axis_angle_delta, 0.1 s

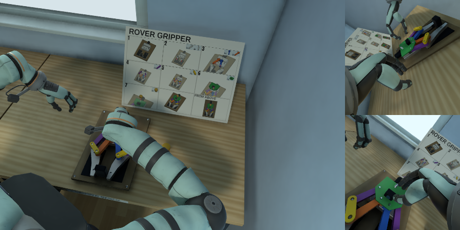R 439 35 98, -4 28 -96, 86 50 11, 24, tips 13 22 104, 18 58 105, 4 59 105. L 379 217 106, 0 0 -100, -65 76 0, 24, tips 12 -21 104, 18 -58 105, 3 -57 105. Base. Camera 132 -392 785, 52 35 -78, 60 -80 4

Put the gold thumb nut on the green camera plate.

right position: 1.2 -3.4 0.2; rotation: -0.26 -0.73 0.63 16.7; gripper: 2.8; thumb: 0.0 -0.3 0.0; index: 0.0 0.2 0.0; middle: 0.0 0.1 0.0
left position: 0.0 0.0 0.0; rotation: 0.99 -0.10 0.11 0.1; gripper: 2.4; thumb: 0.0 0.0 0.0; index: 0.0 0.0 0.0; middle: 0.0 0.0 0.0
base: 0.0 0.0 0.0
